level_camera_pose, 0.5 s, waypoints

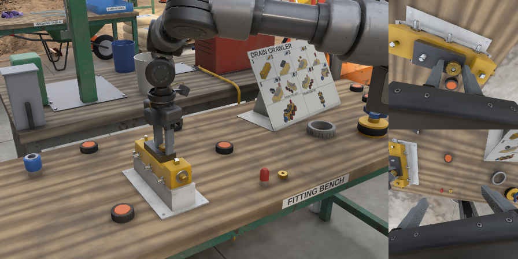R 149 200 1151, 0 100 0, 60 0 80, 110. L -85 488 938, 0 100 0, 60 0 -80, 38. Base. Camera 1448, -1 42 91, 100 1 0
R537550538500600500560500580110 L479622484500600500560500420038 B500500500

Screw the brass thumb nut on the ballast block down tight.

L479622484500600500600500499038
